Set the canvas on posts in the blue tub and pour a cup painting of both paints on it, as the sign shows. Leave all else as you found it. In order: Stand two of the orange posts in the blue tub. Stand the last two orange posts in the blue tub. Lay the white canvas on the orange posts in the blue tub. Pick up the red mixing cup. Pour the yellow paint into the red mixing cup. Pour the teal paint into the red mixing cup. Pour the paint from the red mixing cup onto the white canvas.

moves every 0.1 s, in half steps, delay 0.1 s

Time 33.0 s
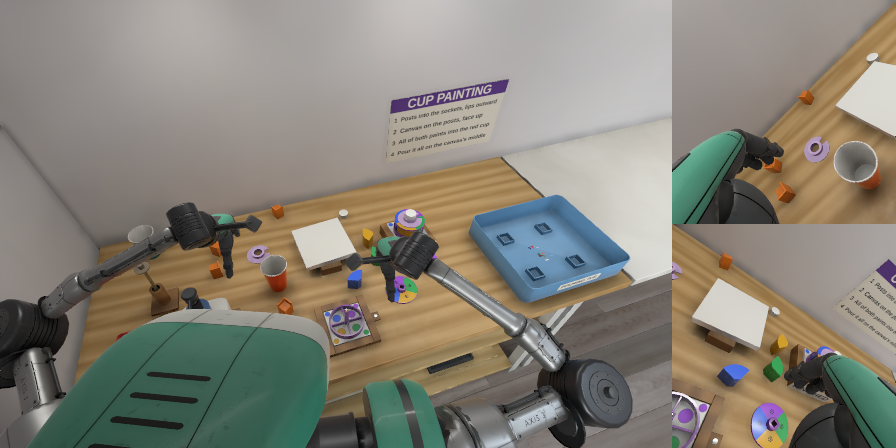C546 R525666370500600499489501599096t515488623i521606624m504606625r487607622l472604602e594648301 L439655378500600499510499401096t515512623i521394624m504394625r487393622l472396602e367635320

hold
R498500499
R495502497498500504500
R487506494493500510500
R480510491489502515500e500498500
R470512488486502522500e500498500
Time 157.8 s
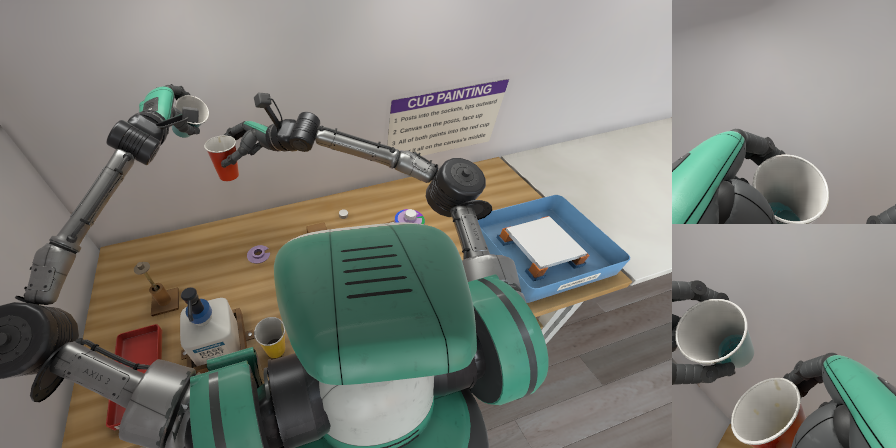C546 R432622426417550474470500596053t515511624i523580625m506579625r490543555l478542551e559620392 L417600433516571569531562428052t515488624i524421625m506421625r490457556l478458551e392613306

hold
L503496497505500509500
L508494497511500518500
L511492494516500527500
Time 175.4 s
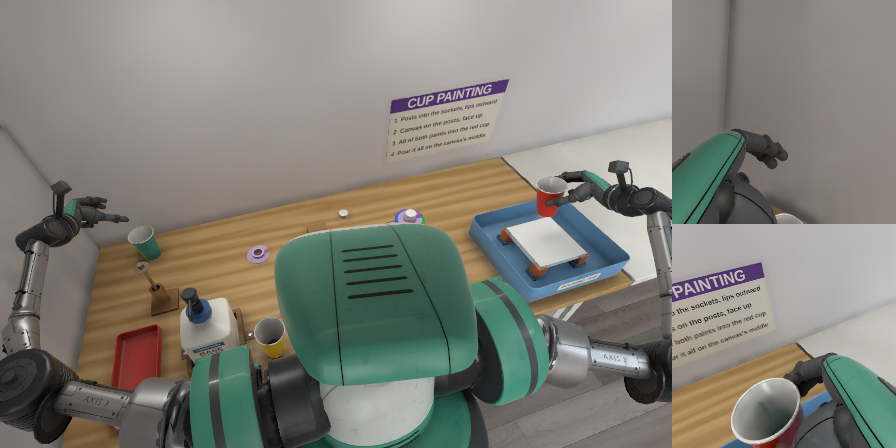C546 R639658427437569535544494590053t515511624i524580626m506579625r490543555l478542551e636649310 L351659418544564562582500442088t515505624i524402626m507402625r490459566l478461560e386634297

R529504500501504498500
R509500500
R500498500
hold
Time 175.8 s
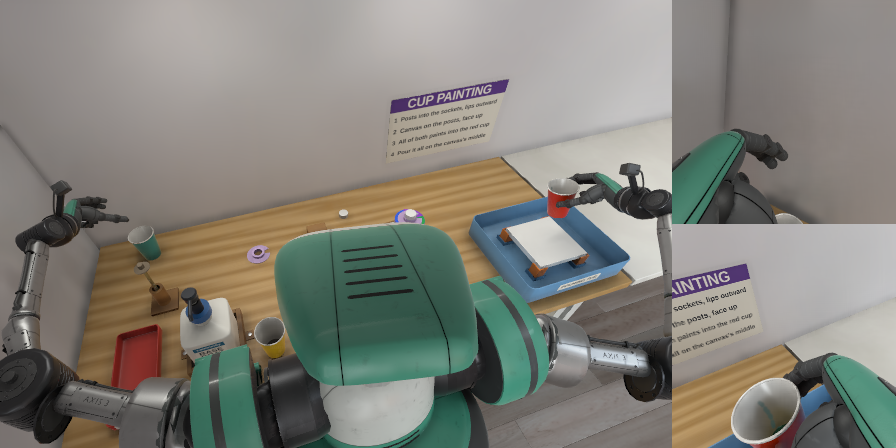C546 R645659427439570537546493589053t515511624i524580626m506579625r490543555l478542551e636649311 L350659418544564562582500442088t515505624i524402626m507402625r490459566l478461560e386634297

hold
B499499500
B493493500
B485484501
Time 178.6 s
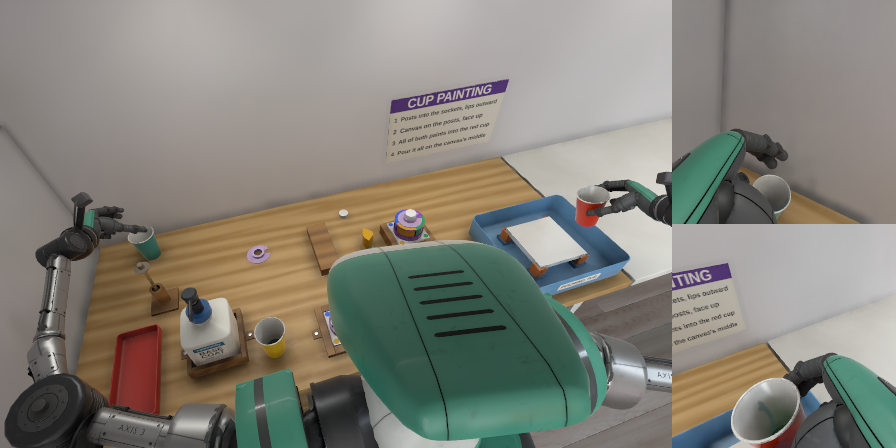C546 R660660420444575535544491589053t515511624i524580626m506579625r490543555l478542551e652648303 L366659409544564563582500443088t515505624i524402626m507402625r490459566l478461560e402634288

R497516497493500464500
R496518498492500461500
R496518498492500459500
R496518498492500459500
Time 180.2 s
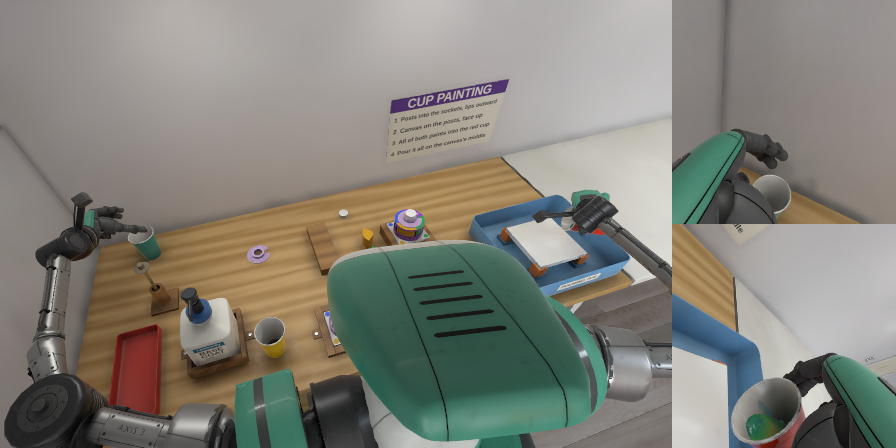C546 R659673419550586512522474594053t516511624i524580626m506579625r490543555l478542551e653635307 L366659409544564563582500443088t515505624i524402626m507402625r490459566l478461560e402634288

R480494504491500458500
R479492503492500459500
R476490504492500461500
R478488505492502461500
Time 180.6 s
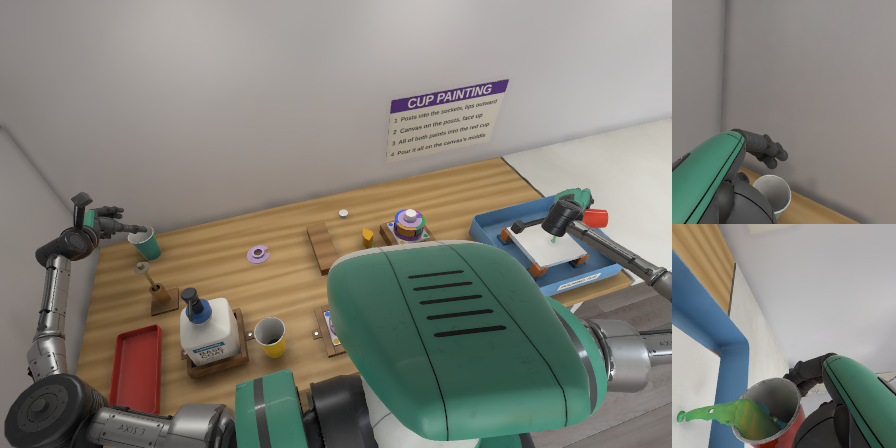C546 R655671419574567508513475596053t516511624i524580626m506579625r490543555l478542551e653634315 L366659409544564563582500443088t515505624i524402626m507402625r490459566l478461560e402634288

R480488504491502463500
R483490503492500470500
R488492501495500478500
R494496499497500488500
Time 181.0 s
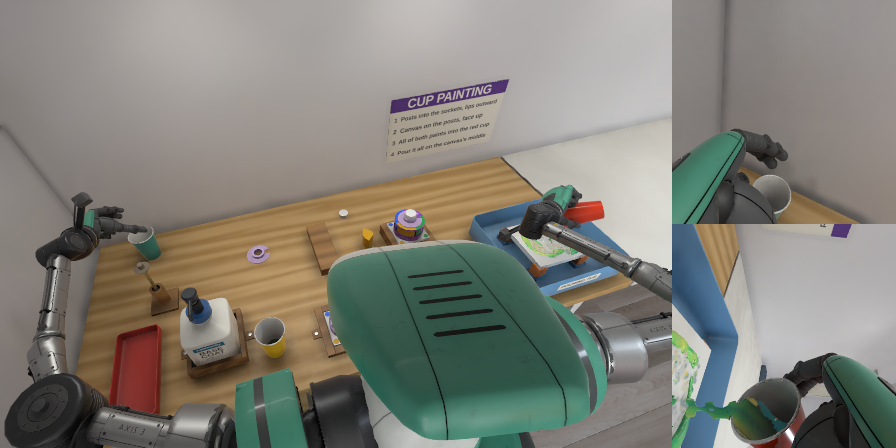C546 R652668420588547504508478597053t516511624i524580626m506579625r490543555l478542551e653634324 L366659409544564563582500443088t515505624i524402626m507402625r490459566l478461560e402634288

R497498501500500496500
R498500499499500497500
R498500499499500497500
hold
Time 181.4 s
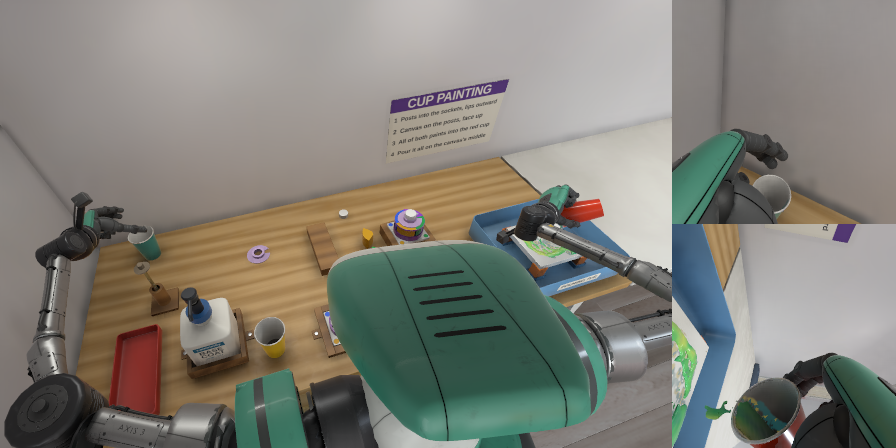C546 R651668420590543503507478597053t516511624i524580626m506579625r490543555l478542551e652634325 L366659409544564563582500443088t515505624i524402626m507402625r490459566l478461560e402634288

R499498502501500498500
hold
R498500499499500497500
hold
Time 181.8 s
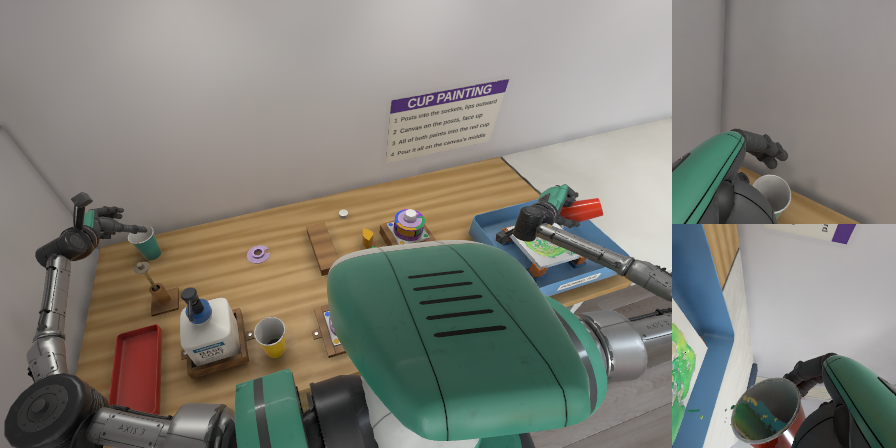C546 R651668420591542503507478597053t515511624i524580626m506579625r490543555l478542551e652635326 L366659409544564563582500443088t515505624i524402626m507402625r490459566l478461560e402634288

hold
R500498500501500498500
R500498500499500497500
R498498499
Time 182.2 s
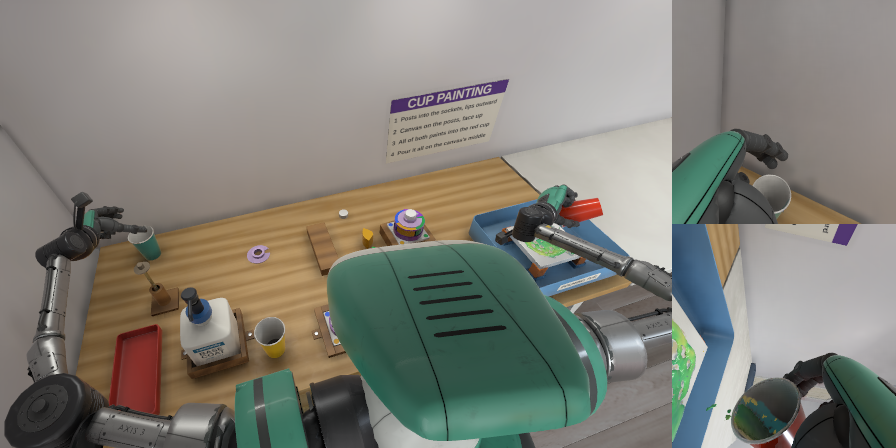C546 R650668420591540503506479598053t516511624i524580626m506579625r490543555l478542551e652635327 L366659409544564563582500443088t515505624i524402626m507402625r490459566l478461560e402634288

R498498499501500498500
R497498501501500498500
R497500501499500497500
hold
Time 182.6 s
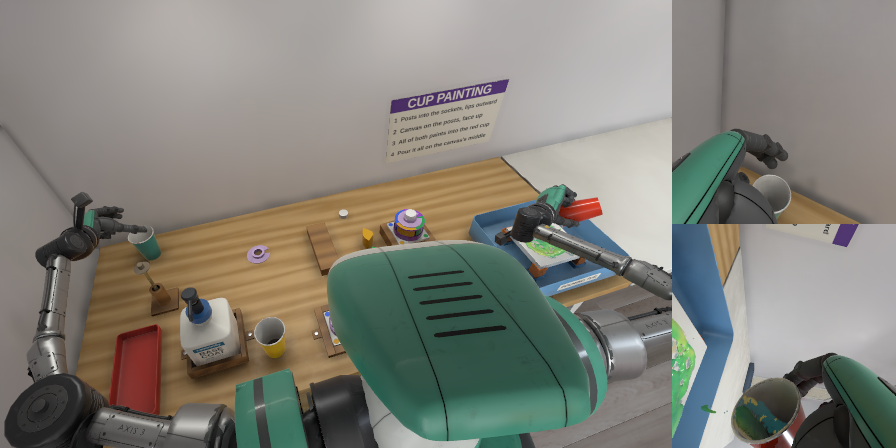C546 R650667420592539503506479598053t515511624i524580626m506579625r490543555l478542551e652635327 L366659409544564563582500443088t515505624i524402626m507402625r490459566l478461560e402634288

hold
R500498500499500497500
R498498499
hold
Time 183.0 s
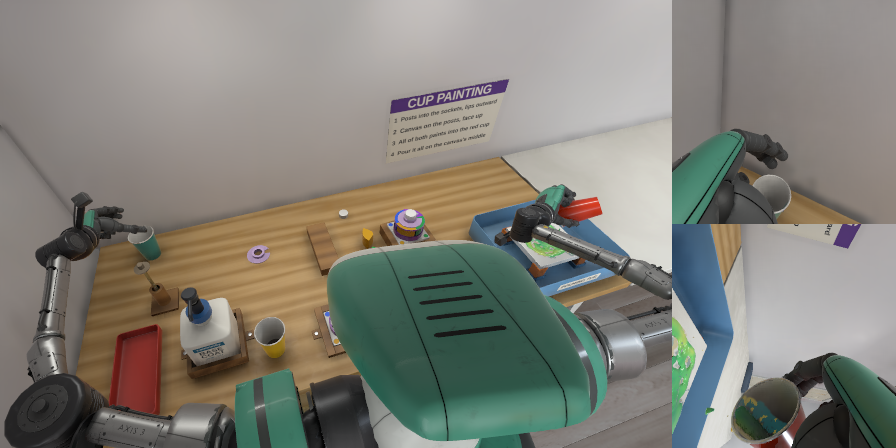C546 R650667420593538503506479598053t515511624i524580626m506579625r490543555l478542551e652635327 L366659409544564563582500443088t515505624i524402626m507402625r490459566l478461560e402634288

hold
hold
hold
hold
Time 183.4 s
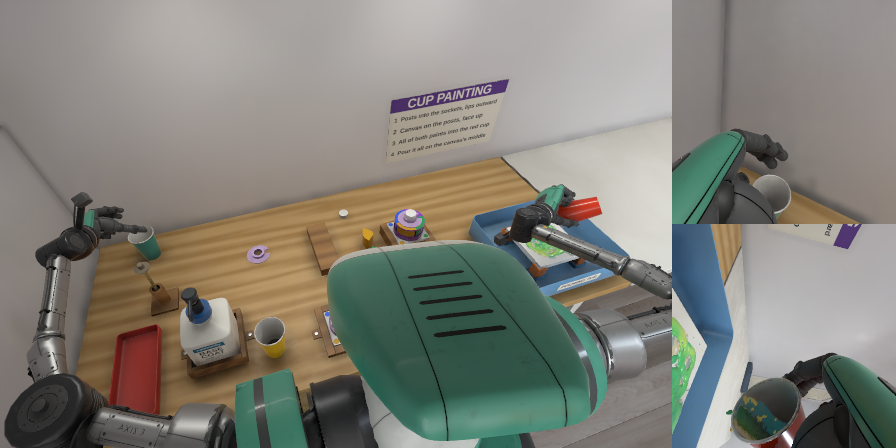C546 R650667420593538503506479598053t515511624i524580626m506579625r490543555l478542551e652635328 L366659409544564563582500443088t515505624i524402626m507402625r490459566l478461560e402634288

hold
hold
R500498500501500498500
R499498502
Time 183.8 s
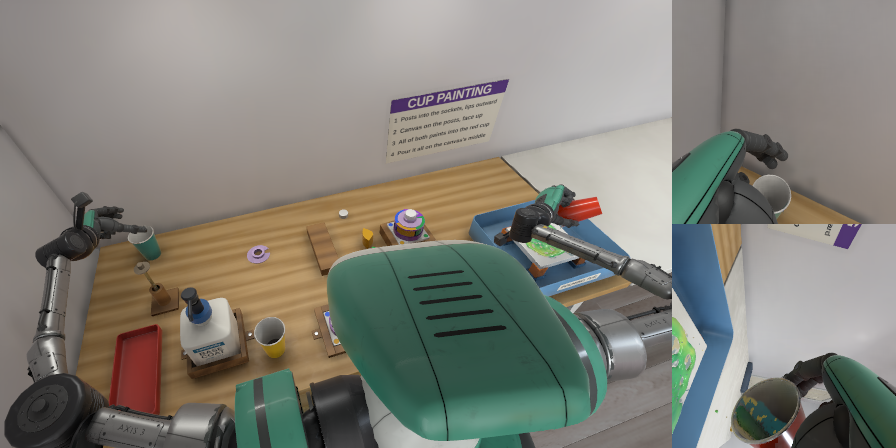C546 R650667420593537503505479598053t515511624i524580626m506579625r490543555l478542551e652635328 L366659409544564563582500443088t515505624i524402626m507402625r490459566l478461560e402634288

R497500501499500497500
hold
R498498499499500497500
hold
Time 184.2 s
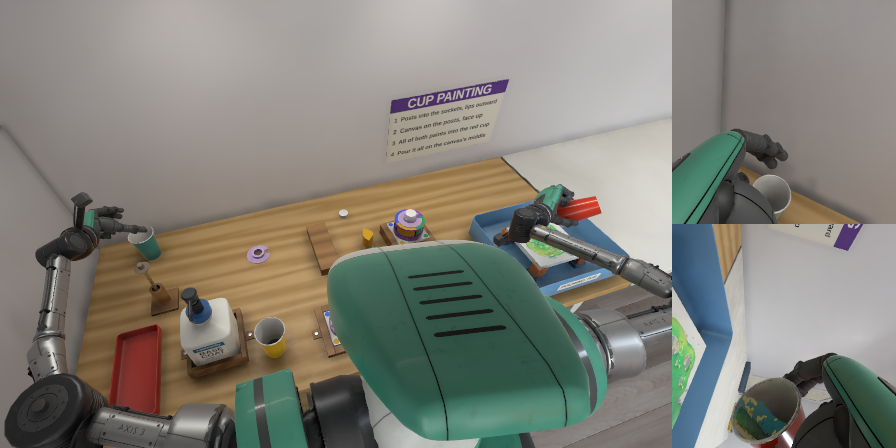C546 R649667421593536503505480598053t515511624i524580626m506579625r490543555l478542551e652635328 L366659409544564563582500443088t515505624i524402626m507402625r490459566l478461560e402634288

R500500500501500498500
R500500500501500498500
R498500499499500497500t499508499
hold
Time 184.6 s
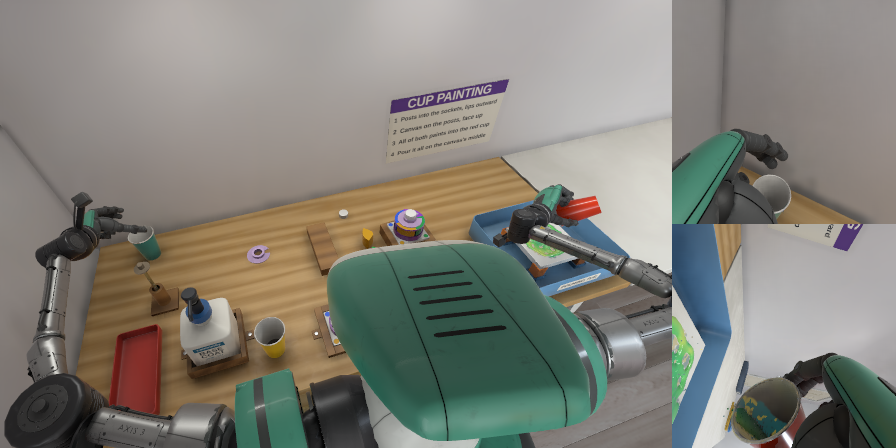C546 R649667421594535503505479598053t515511624i524580626m506579625r490543555l478542551e652635329 L366659409544564563582500443088t515505624i524402626m507402625r490459566l478461560e402634288

R498498499499500497500
hold
R497498501
R497500501501500498500
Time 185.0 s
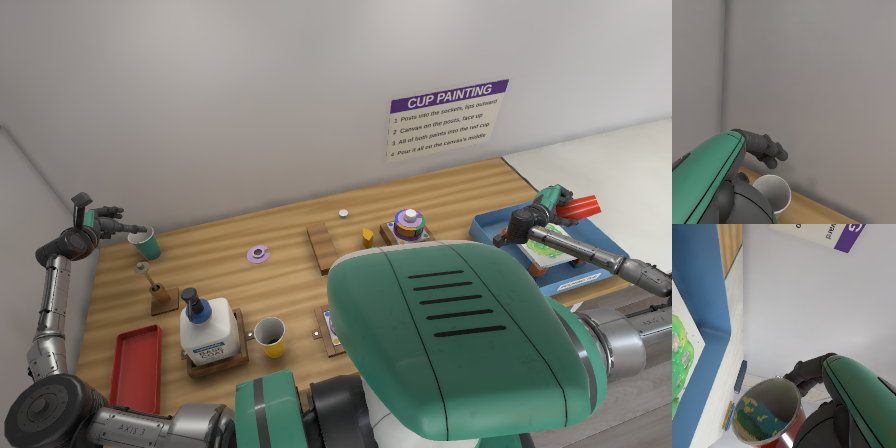C546 R649667421594533502505480598053t514511624i524580626m506579625r490543555l478542551e652635329 L366659409544564563582500443088t515505624i524402626m507402625r490459566l478461560e402634288

R500500500499500497500t501509500m500495499
R500498500499500497500
hold
R497498501501500498500
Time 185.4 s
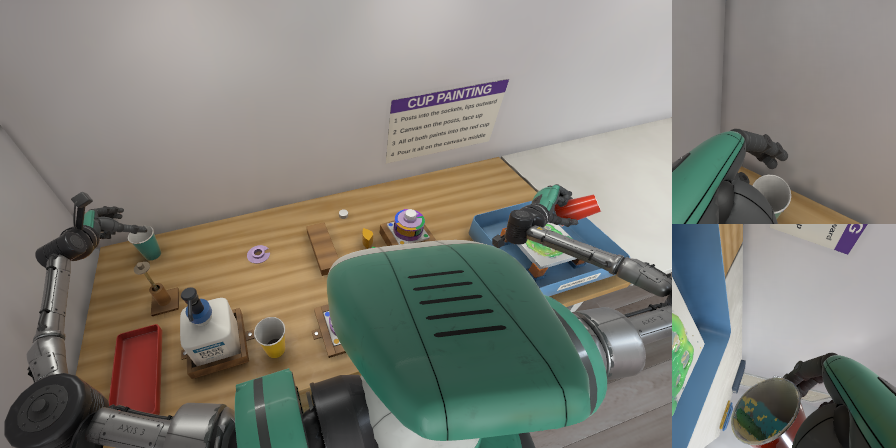C546 R649667421595532502504480598053t515511624i524580626m506579625r490543555l478542551e651635330 L366659409544564563582500443088t515505624i524402626m507402625r490459566l478461560e402634288

R497500501499500497500
hold
hold
R498498499501500498500
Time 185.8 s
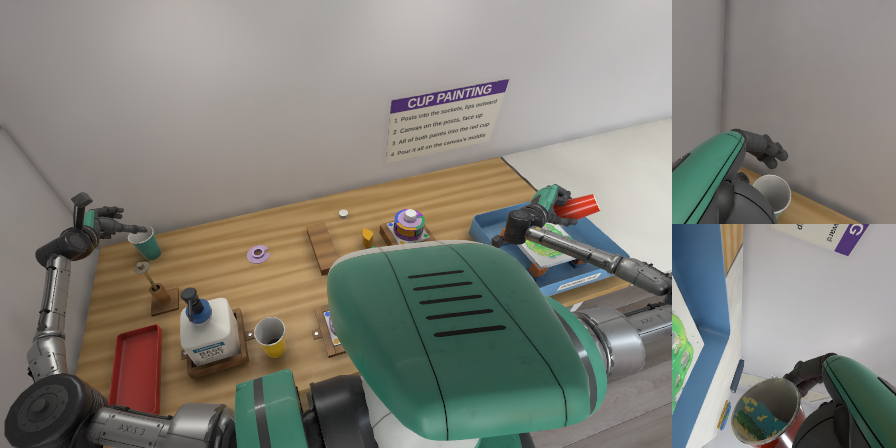C546 R648667421595530502504481598053t515511624i524580626m506579625r490543555l478542551e651636330 L366659409544564563582500443088t515505624i524402626m507402625r490459566l478461560e402634288

R498498499499500497500
R498500499499500497500
hold
R500498500501500498500
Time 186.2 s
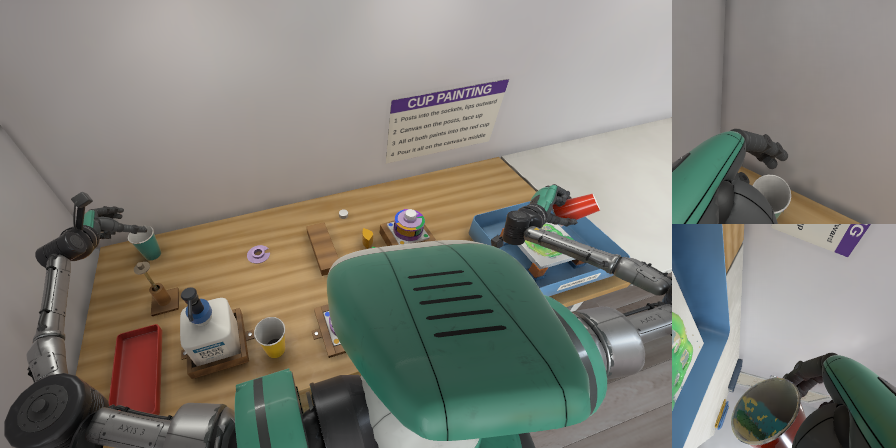C546 R648667421596529502504481598053t515511624i524580626m506579625r490543555l478542551e651636331 L366659409544564563582500443088t515505624i524402626m507402625r490459566l478461560e402634288

R498498499499500497500
Rt502509499
R497498501501500498500
R499498502501500498500
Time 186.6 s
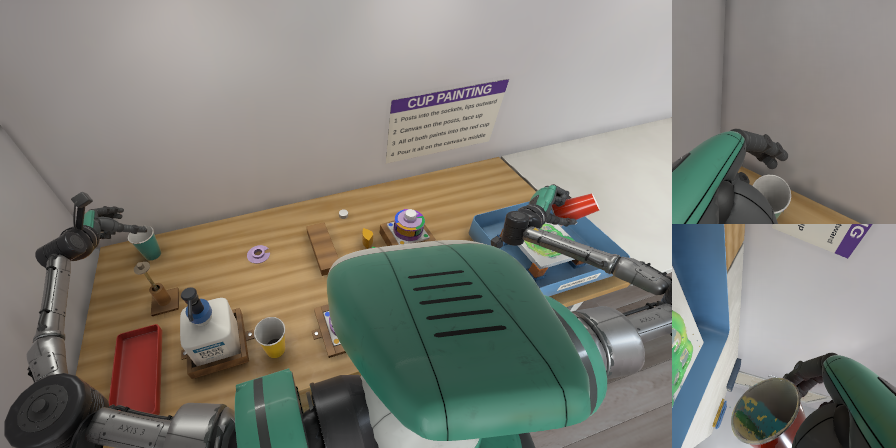C546 R648666421596528502503481598053t516511624i524580626m506579625r490543555l478542551e651636331 L366659409544564563582500443088t515505624i524402626m507402625r490459566l478461560e402634288

R500500500499500497500
R498500499
hold
R498500499499500497500
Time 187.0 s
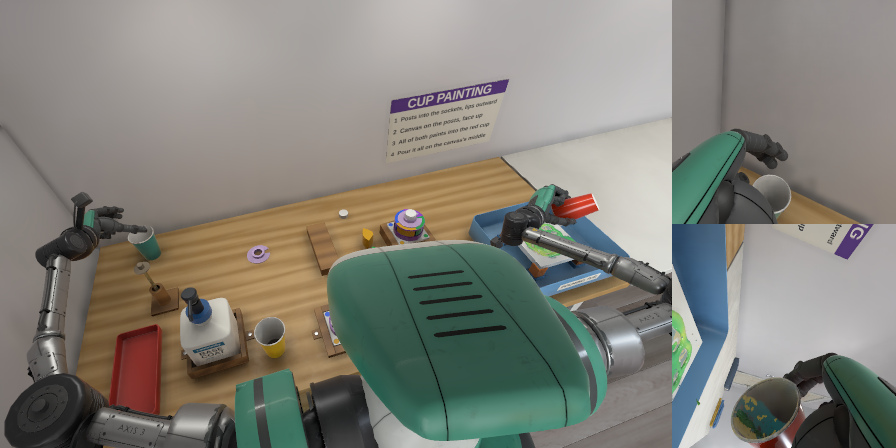C546 R647666421596526502503481598053t516511624i524580626m506579625r490543555l478542551e651636332 L366659409544564563582500443088t515505624i524402626m507402625r490459566l478461560e402634288

Rt499508500
R500498500
R499498502501500498500
R497498501499500497500
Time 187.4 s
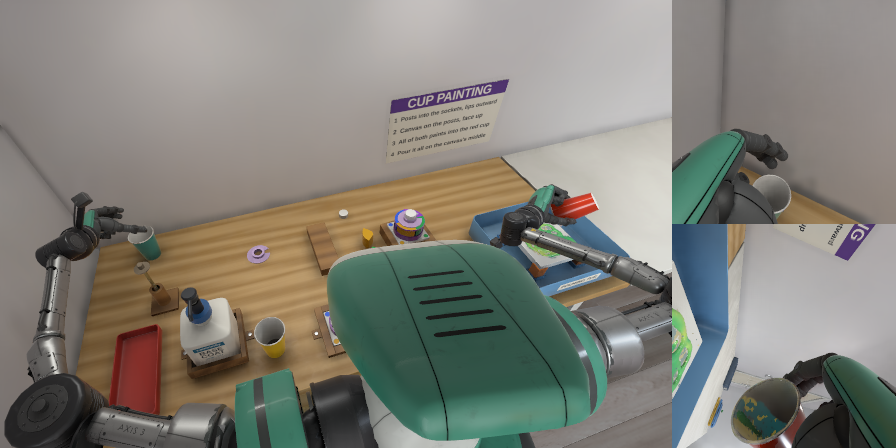C546 R647666421597525502503481598054t515511624i524580626m506578625r490543555l478542551e651636332 L366659409544564563582500443088t515505624i524402626m507402625r490459566l478461560e402634288

R498500499499500497500
hold
R498498499501500498500
R498498499499500497500
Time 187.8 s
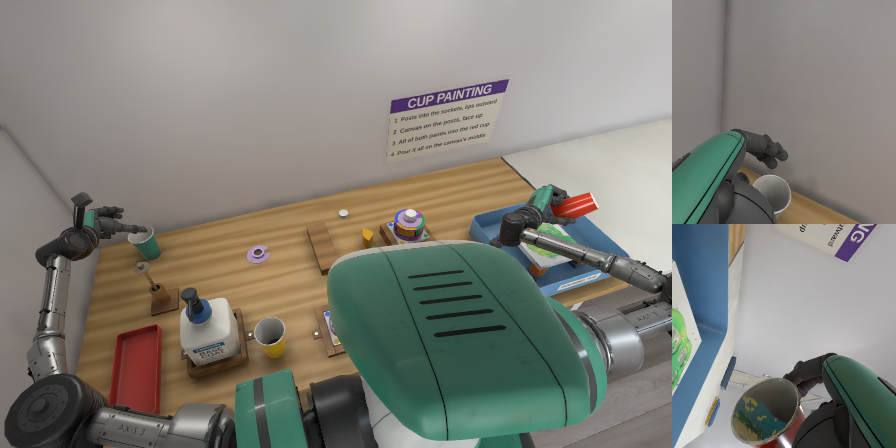C546 R647666421597523502503482598054t515511625i524580626m506578625r490543555l478542551e651636333 L366659409544564563582500443088t515505624i524402626m507402625r490459566l478461560e402634288

hold
hold
hold
hold
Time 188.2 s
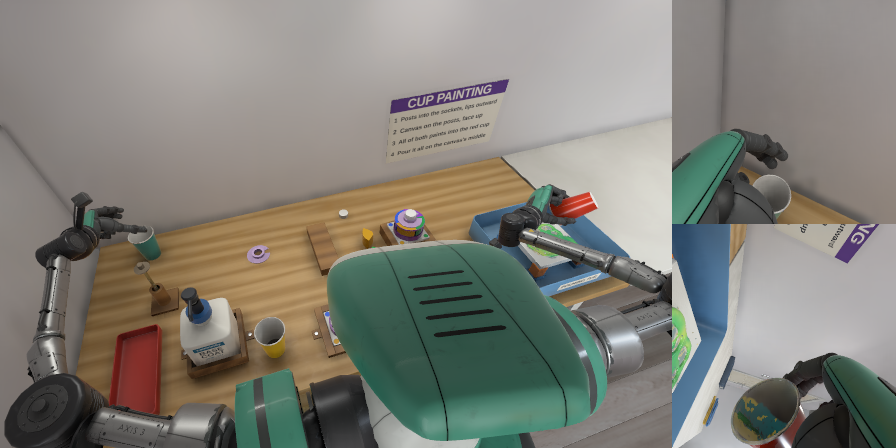C546 R647666421597522502502482598054t515511625i524580626m506578625r490543555l478542551e651636333 L366659409544564563582500443088t515505624i524402626m507402625r490459566l478461560e402634288

hold
hold
hold
hold
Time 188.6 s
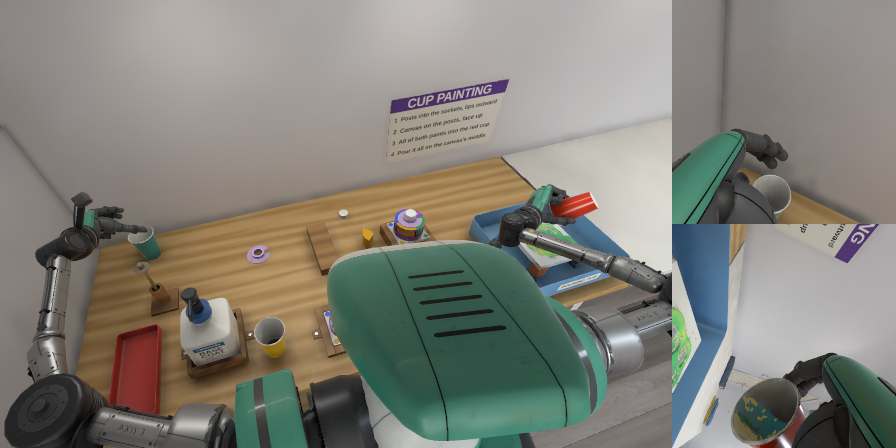C546 R647666421597522502502482598054t515511625i524580626m506578625r490543555l478542551e651636333 L366659409544564563582500443088t515505624i524402626m507402625r490459566l478461560e402634288

hold
hold
hold
hold
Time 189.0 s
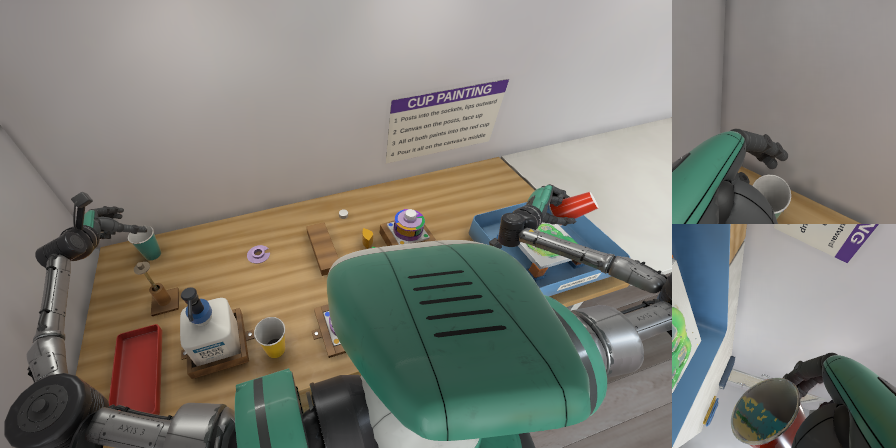C546 R647666421597522502502482598054t515511625i524580626m506578625r490543555l478542551e651636333 L366659409544564563582500443088t515505624i524402626m507402625r490459566l478461560e402634288

hold
hold
hold
Rt501509499
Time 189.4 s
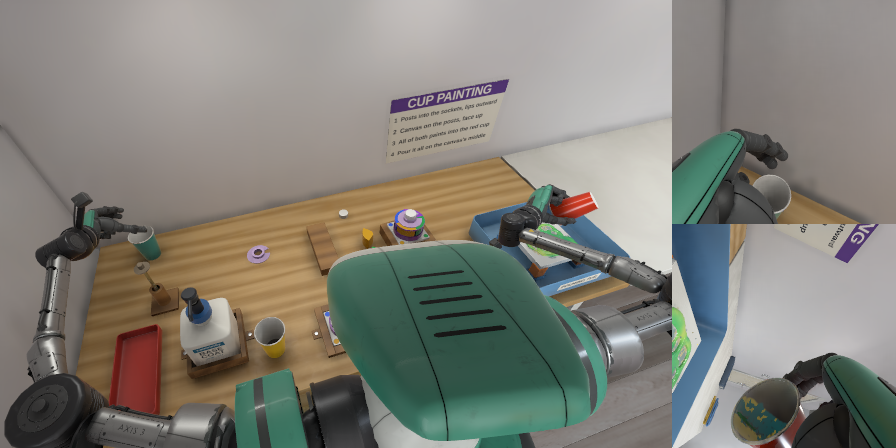C546 R647666421597522502502482598054t515511625i524580626m506578625r490543555l478542551e651636333 L366659409544564563582500443088t515505624i524402626m507402625r490459566l478461560e402634288

hold
hold
hold
hold
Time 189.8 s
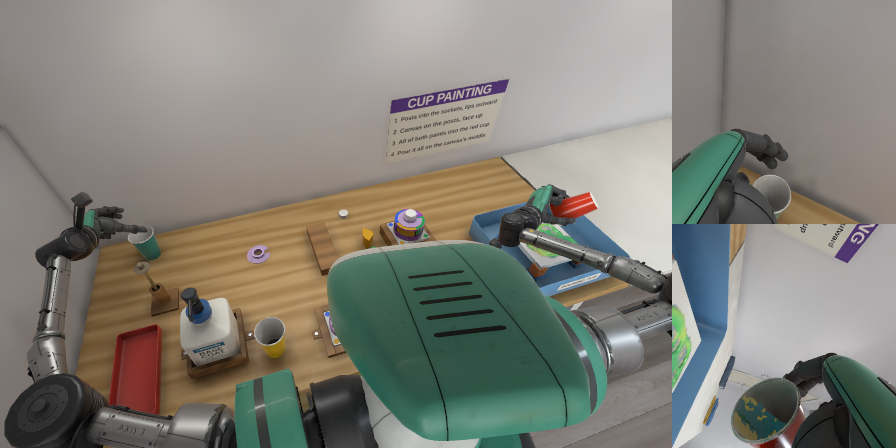C546 R647666421597522502502482598053t516511624i524580626m506578625r490543555l478542551e651636333 L366659409544564563582500443088t515505624i524402626m507402625r490459566l478461560e402634288

R507502499503500512500
R515506496506500525500
R522508495507500536500
R529510494510500546500e510494450
